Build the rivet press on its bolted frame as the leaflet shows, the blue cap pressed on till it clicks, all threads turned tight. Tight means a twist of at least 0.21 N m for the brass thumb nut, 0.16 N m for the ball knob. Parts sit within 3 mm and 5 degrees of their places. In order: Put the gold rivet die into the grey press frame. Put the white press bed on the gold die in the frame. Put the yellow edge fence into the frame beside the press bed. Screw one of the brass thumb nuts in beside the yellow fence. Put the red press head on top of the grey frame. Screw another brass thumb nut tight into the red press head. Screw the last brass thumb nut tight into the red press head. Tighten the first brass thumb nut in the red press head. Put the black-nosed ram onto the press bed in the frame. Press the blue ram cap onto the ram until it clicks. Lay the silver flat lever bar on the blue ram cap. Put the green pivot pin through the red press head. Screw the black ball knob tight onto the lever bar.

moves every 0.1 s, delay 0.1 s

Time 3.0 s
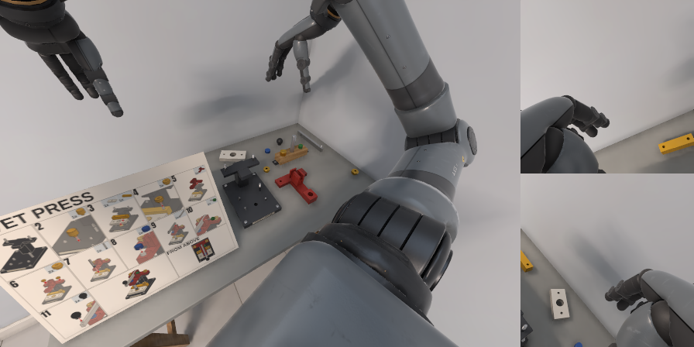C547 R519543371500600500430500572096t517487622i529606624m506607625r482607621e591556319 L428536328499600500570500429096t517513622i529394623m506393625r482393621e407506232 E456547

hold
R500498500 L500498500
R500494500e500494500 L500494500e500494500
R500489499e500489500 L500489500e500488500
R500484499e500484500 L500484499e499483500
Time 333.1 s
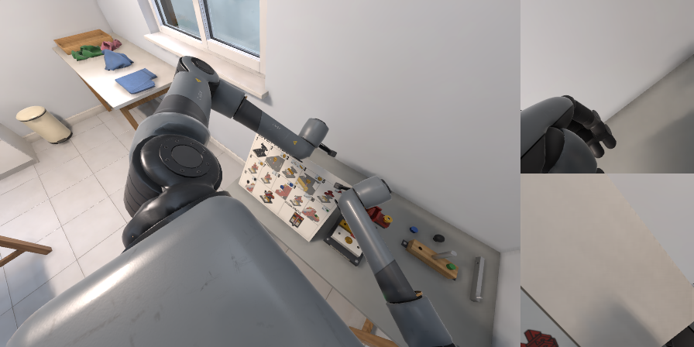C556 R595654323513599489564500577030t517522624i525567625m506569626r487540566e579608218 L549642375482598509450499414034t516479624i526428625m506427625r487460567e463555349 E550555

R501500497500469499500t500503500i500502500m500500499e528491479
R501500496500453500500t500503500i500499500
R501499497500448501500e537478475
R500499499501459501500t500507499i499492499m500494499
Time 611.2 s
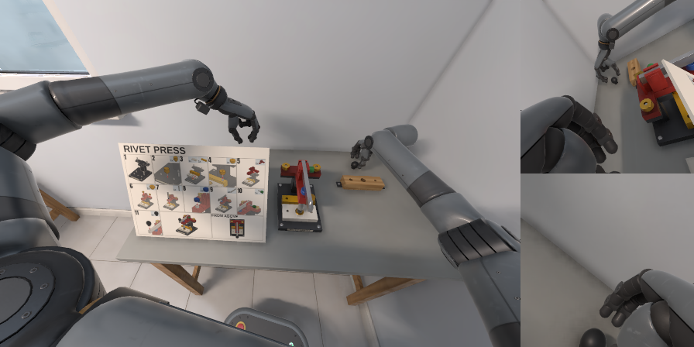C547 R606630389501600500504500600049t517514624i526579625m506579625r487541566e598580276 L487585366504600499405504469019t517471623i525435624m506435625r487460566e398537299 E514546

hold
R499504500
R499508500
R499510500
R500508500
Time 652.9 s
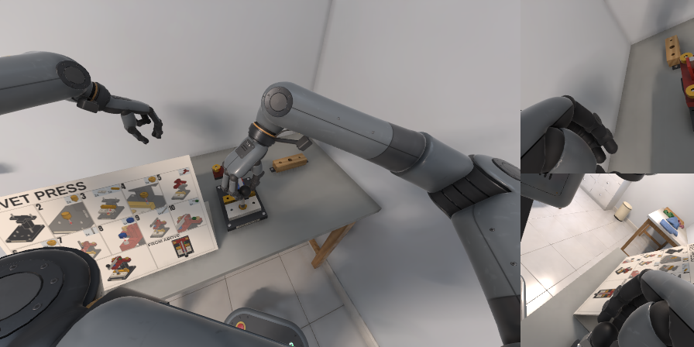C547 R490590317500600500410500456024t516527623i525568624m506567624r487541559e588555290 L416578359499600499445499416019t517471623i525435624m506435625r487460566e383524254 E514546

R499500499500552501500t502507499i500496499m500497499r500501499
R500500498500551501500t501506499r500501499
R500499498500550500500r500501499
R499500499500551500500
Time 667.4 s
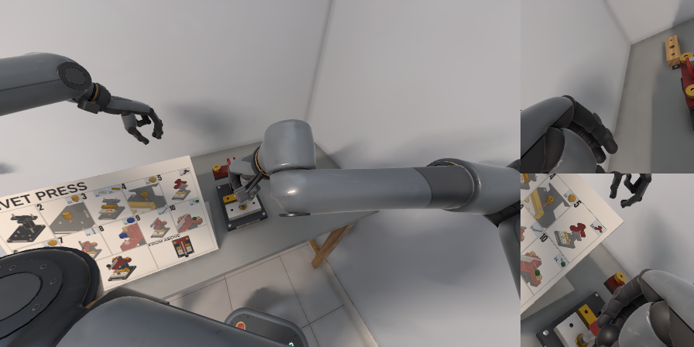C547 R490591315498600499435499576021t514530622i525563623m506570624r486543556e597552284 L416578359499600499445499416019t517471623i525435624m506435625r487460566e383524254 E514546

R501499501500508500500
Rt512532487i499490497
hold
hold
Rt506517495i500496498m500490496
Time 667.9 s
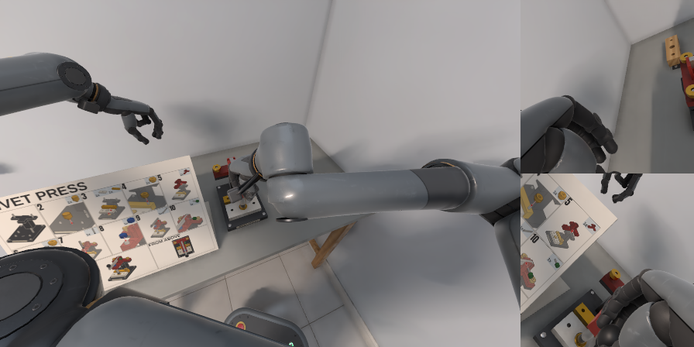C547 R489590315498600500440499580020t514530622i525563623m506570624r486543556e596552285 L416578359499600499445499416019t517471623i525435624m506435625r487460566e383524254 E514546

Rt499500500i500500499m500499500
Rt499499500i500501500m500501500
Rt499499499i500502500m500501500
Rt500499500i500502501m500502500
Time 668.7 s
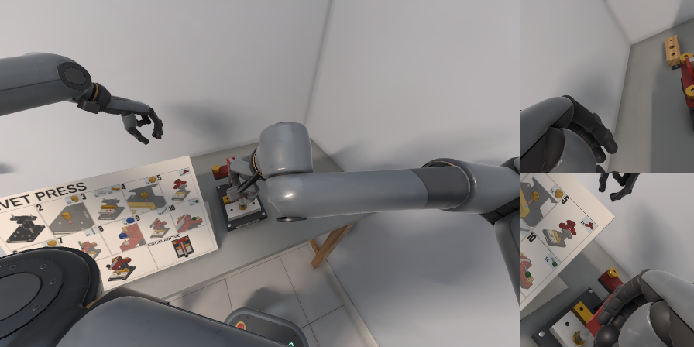C547 R490590316498600500442499581034t514522623i526570624m506576625r487542558e596552285 L416578359499600499445499416019t517471623i525435624m506435625r487460566e383524254 E514546

Ri500503500m500498500r500499506
Rr500500504 L499499499
Ri500499500r500500503
L500500500
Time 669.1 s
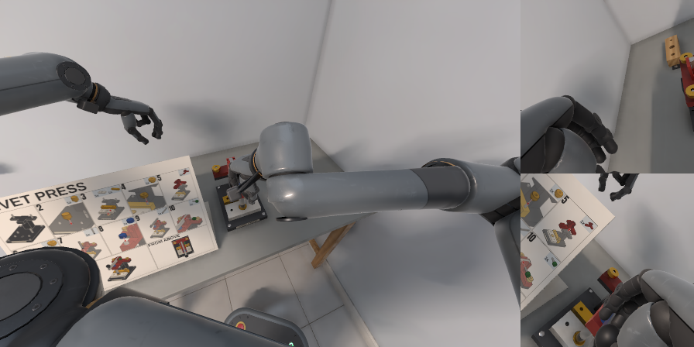C547 R490590315498600499442499581040t516518624i526575624m506575625r487540565e596552285 L416578359499600499445499416019t517471623i525435624m506435625r487460566e383524253 E514546

Rr500500501
hold
hold
L501499500
R501501500
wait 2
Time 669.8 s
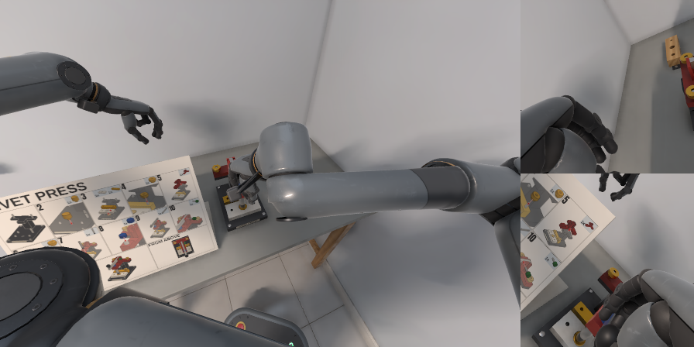C547 R490590315498600499442499581040t516518624i526575625m506575625r487540567e596552285 L416578359499600499445499416019t517471623i525435624m506435625r487460566e383524254 E514546

hold
R501499502
R503499504t500504500i500497500m500497500
R503499504t500506500i500495500m500495500
Rm500495500
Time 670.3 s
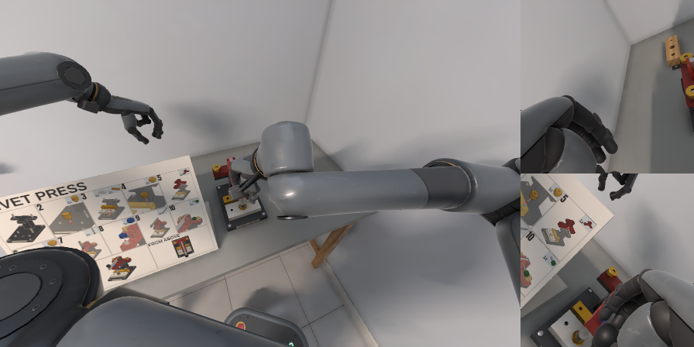C547 R491590316498600500442499581039t516519624i526574625m506574625r487540567e597552285 L416578359499600499445499416019t517471623i525435624m506435625r487460566e383524254 E514546

Rt500505500i500495500m500495500
Rt501504499i500498500m500498499
Rt502515496i499493499m500493498r500500498
Rt503525492i499489497m500490496r500500497
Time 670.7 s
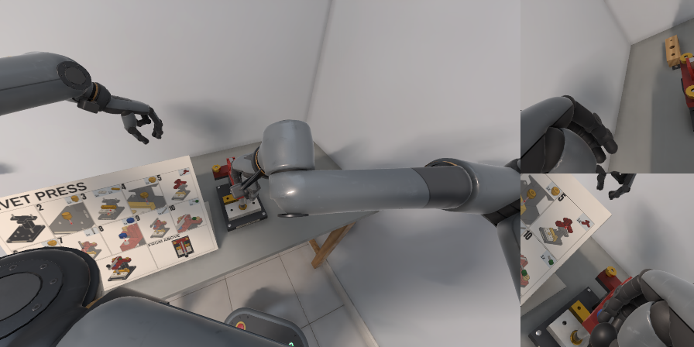C547 R491590317498600499442499581028t516525624i526569625m506568625r487540567e597552285 L416578359499600499445499416019t517471623i525435624m506435625r487460566e383524254 E514546

Rt502521494i499490497m500491497
Rt502520494i499489497m500491497r500500497
R498499500500500499500i499490497m500492497r500500497
R498499499t501518495i499491498m500493498
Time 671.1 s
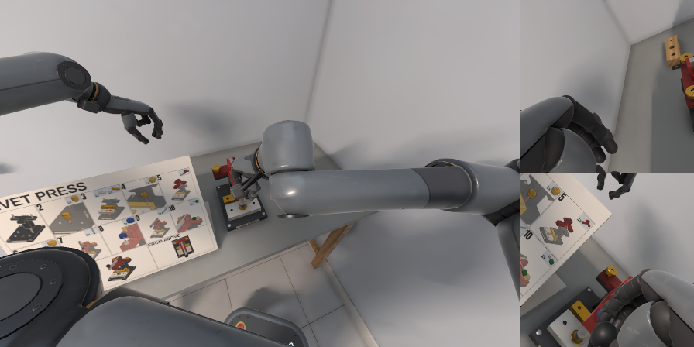C547 R491591317498600499442499581023t517527623i525567624m506566624r487540564e597552285 L416578359499600499445499416019t517471623i525435624m506435625r487460566e383524254 E514546

R497499499t501516496i499492498m500494498r500500497
R497500498
Rt501515496i499493498r500500497
Rt501510498i500495499m500496499
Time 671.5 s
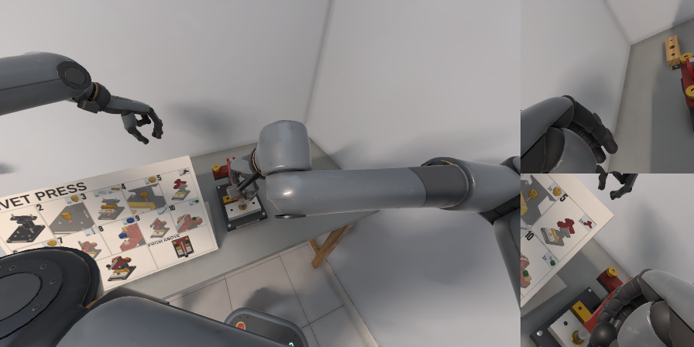C547 R490590316499600499442500581024t517527623i525568624m506566624r487540560e596551285 L416578359499600499445499416019t517471623i525435624m506435625r487460566e383524254 E514546

Rt500503500i500498500m500499500r500500501
R500499500t500499500i500501500m500501500
Rt500499500m500501500
Rt500498500i500502500m500502500
Rt500498500i500502500m500502500
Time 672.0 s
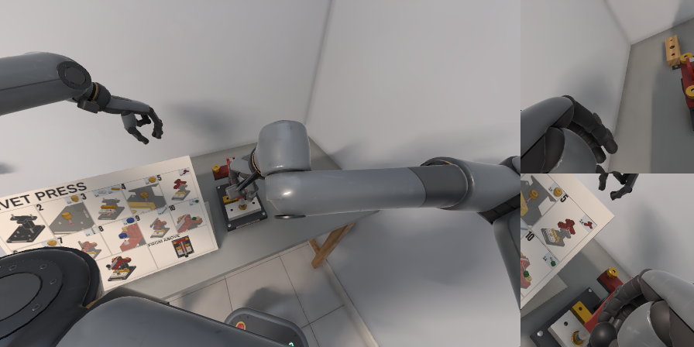C547 R490590316499600499442500581028t517524624i526570625m506568624r487540560e596551285 L416578359499600499445499416019t517471623i525435624m506435625r487460566e383524254 E514546

Rt500494500i501505500m500506500r500500501
Rm500506500r500500504
Rr500500505
hold
Rr500500503
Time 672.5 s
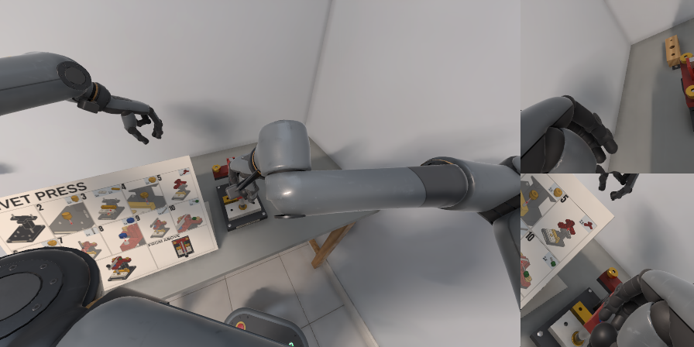C547 R490590316499600499442500581039t517519624i526574625m506574624r487540563e596551285 L416578359499600499445499416019t517471623i525435624m506435625r487460566e383524254 E514546

hold
hold
R500497499e501494500
R500493499
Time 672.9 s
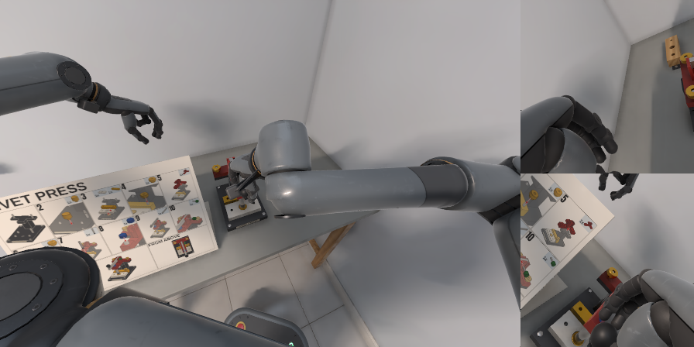C547 R490590316499600499442500581040t517519624i526575625m506575624r487540566e596551285 L416578359499600499445499416019t517471623i525435624m506435625r487460566e383524254 E514546

R500492500 L500500500
R500491500
R500487501
R498484503500499500500t500503500i500497500m500498500
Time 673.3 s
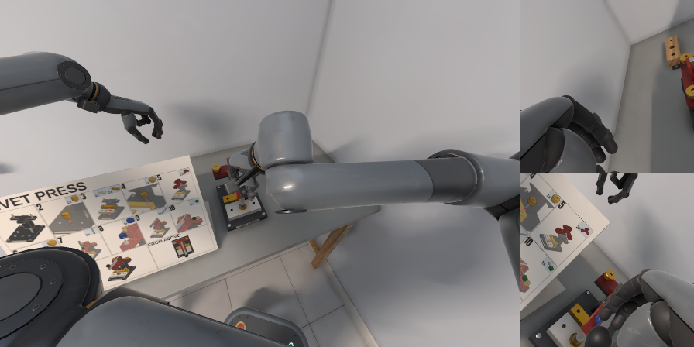C547 R490586316499600499442500581040t517519624i526575625m506575624r487540566e596548285 L416578359499600499445499416019t517471623i525435624m506435625r487460566e383524254 E514546

R491486511501496499500t500507499m500497500
R482492522502493498500t500503500i500498500m500498500
R475500531502489497500t500508499i500497500m500497500
R471506536503485496500t500498500i500500501m500500501
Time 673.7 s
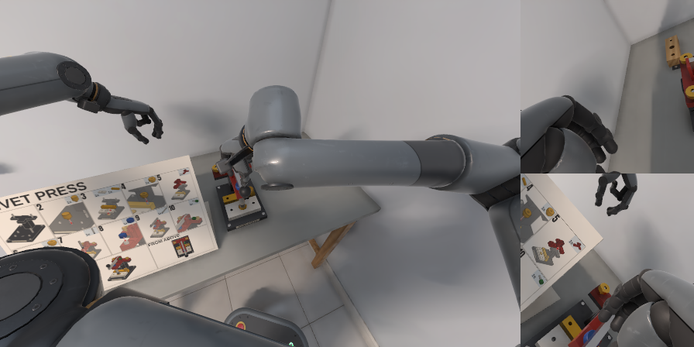C547 R484582323501600501436500576033t517523623i526572625m506572624r487540566e591546288 L416578359499600499445499416019t517471623i525435624m506435625r487460566e382524254 E514546

R470508538505483497500i500501500m500500501
R471509537506483497500i500501500m500501500
R472512535506483497500
R473515535505483498500e469503508
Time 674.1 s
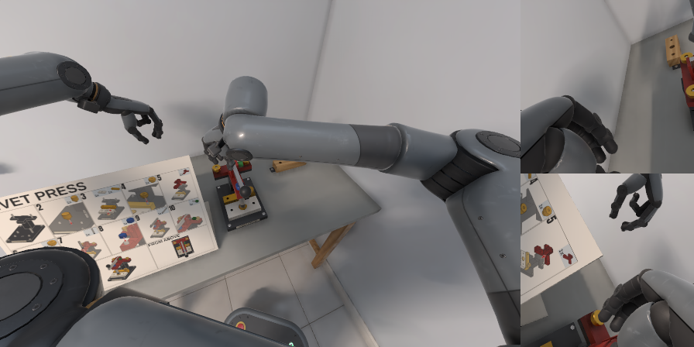C547 R472586339506599509419500558034t517522623i526572625m506572625r487540566e577546294 L416578359499600499445499416019t517471623i525435624m506435625r487460566e383524254 E514546

R477520530504486498500
R483522523504490499500
R490522513504493500500
R496519506503495500500
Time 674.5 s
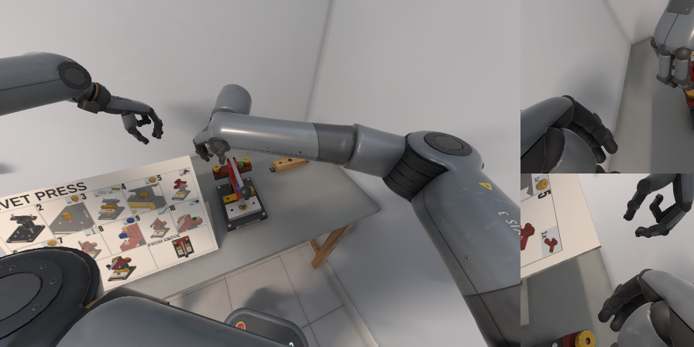C547 R463594351507599515409500542035t517521623i526572625m506572625r487540566e565548297 L416578359499600499445499416019t517471623i525435624m506435625r487460566e383524253 E514546

R499511502
hold
hold
hold
R500504500
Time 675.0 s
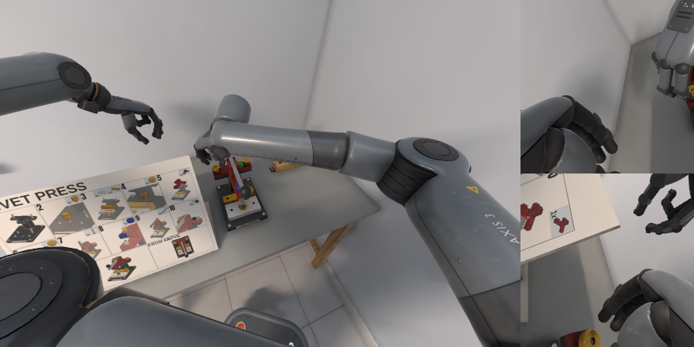C547 R462598352506598517408499539035t517521623i526572625m506572625r487540566e563551297 L416578359499600499445499416019t517471623i525435624m506435625r487460566e383524254 E514546

R500509500
R500511500
R500510500499500499500
R500508500
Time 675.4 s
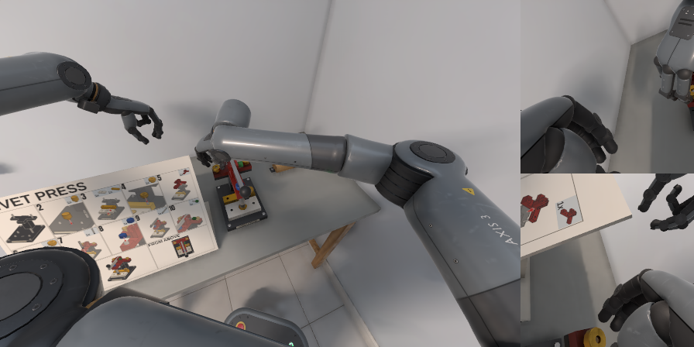C547 R462601352506598517408499539035t517521623i526572625m506572625r487540566e563553297 L416578359499600499445499416019t517471623i525435624m506435625r487460566e383524254 E514546

R500506500500500500500
R500504500
R500503500
hold
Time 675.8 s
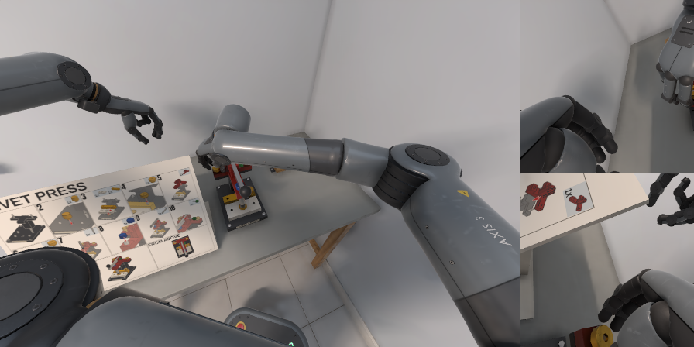C547 R462604352507598517408500539035t517521623i526572625m506572625r487540566e563554297 L416578359499600499445499416019t517471623i525435624m506435625r487460566e383524254 E514546

hold
hold
R501500499500502500500t500502500i500498500m500499500
R501501499500504500500t500509499i500495499m500495499r500500499
Rt500504500i500495500m500495500r500500501
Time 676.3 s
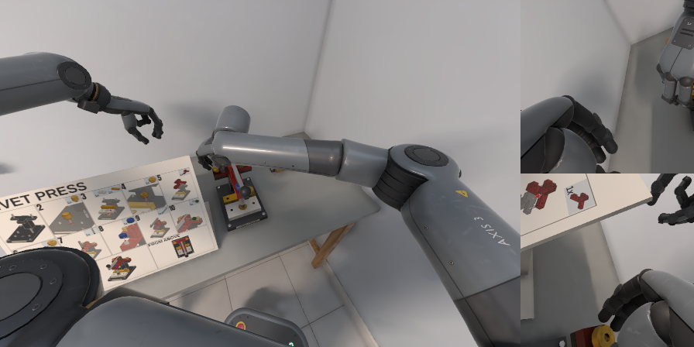C547 R462605352507598516409500541033t517522623i526571625m506572625r487540566e563555297 L416578359499600499445499416019t517471623i525435624m506435625r487460566e383524254 E514546

R500500499500501500500t500508500i499491500m500491500
Rt500509501i499490501m500489501r500500501
Rt500508500i500499500m500495500
Rt501512496i500493497m500495497r500500498
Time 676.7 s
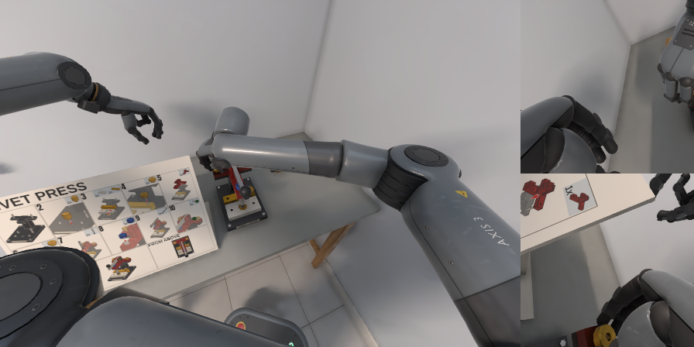C547 R462605352507598516410499543021t517528624i525565626m506565625r487540567e563555297 L416578359499600499445499416019t517471623i525435624m506435625r487460566e383524254 E514546

Rt503527489i499487494m500488493r500500497
Rt504534483i498481492m500483490
Rt504533485r500500497
R500499500t505535484i498479492m500481491r500500497
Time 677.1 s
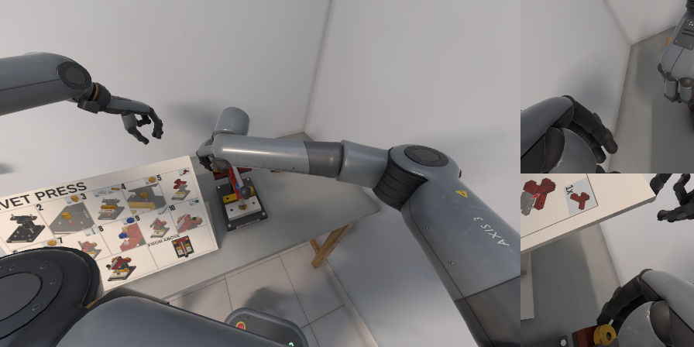C547 R462605352507598516410500543018t517530623i525565624m506565624r487540564e563555297 L416578359499600499445499416019t517471623i525435624m506435625r487460566e383524254 E514546

Ri498479493m500481492r500500497
Rr500500497
hold
R500499500500501500500r500500497
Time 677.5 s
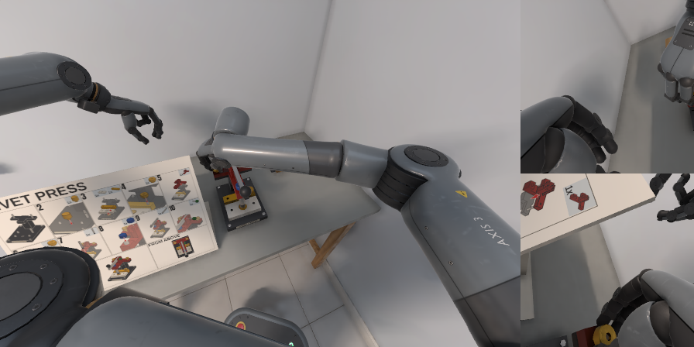C547 R462605352507598516410500543018t516530623i525564625m506564625r487540561e563555297 L416578359499600499445499416019t517471623i525435624m506435625r487460566e383524254 E514546

R500499500500506500500
R500500500500511500500
R500500500501513500500r500501498
R500500500501514500500e495496501
